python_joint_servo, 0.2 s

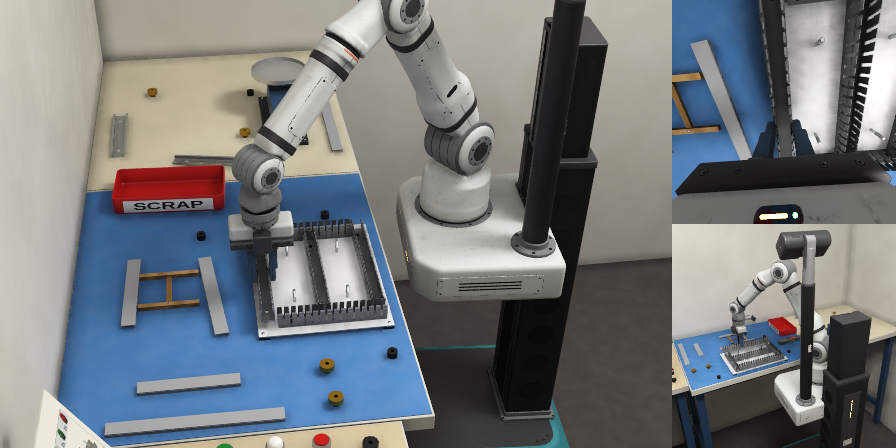R joints -36 25 109 0 47 122, 462 292 900, 0 0 -100, -100 -7 0, 24. Torso joints 431. Base. Camera 422 1657 1959, -5 -82 -57, -100 6 0
arm.servo_j([-0.629, 0.430, 1.895, -0.003, 0.815, 2.128])
arm.gripper.move(0.024)
torso.move(0.431)
base.move(0.000, 0.000, 0.000)

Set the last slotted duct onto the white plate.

arm.servo_j([-0.632, 0.431, 1.907, -0.004, 0.801, 2.131])
arm.gripper.move(0.000)
